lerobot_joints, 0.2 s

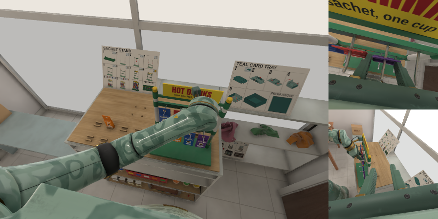R joints 43 73 -20 86 -75 92 69, 460 -384 584, 38 84 -40, 90 -22 39, 31. L joints 34 -2 -55 96 43 -123 98, 451 -30 295, 52 1 -85, 1 -100 0, 51. Torso joints 600. Base. Head 12 50. Camera 90 16 774, 63 13 -77, 21 -98 0
{"right_j1.pos": 42.7, "right_j2.pos": 73.2, "right_j3.pos": -19.9, "right_j4.pos": 85.9, "right_j5.pos": -74.7, "right_j6.pos": 91.9, "right_j7.pos": 69.1, "right_grip.pos": 29, "left_j1.pos": 34.2, "left_j2.pos": -2.0, "left_j3.pos": -55.1, "left_j4.pos": 96.0, "left_j5.pos": 43.1, "left_j6.pos": -123.0, "left_j7.pos": 98.1, "left_grip.pos": 47, "t1.pos": 600.3, "forward.pos": 0.0, "left.pos": 0.0, "turn_left.pos": 0.0, "pan.pos": 12.0, "tilt.pos": 49.9}

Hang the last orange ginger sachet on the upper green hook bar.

{"right_j1.pos": 42.5, "right_j2.pos": 73.3, "right_j3.pos": -19.8, "right_j4.pos": 86.0, "right_j5.pos": -74.5, "right_j6.pos": 91.8, "right_j7.pos": 69.1, "right_grip.pos": 29, "left_j1.pos": 30.7, "left_j2.pos": -5.1, "left_j3.pos": -51.5, "left_j4.pos": 102.9, "left_j5.pos": 45.6, "left_j6.pos": -134.7, "left_j7.pos": 100.7, "left_grip.pos": 47, "t1.pos": 600.3, "forward.pos": -0.1, "left.pos": 0.0, "turn_left.pos": 0.0, "pan.pos": 11.9, "tilt.pos": 49.9}
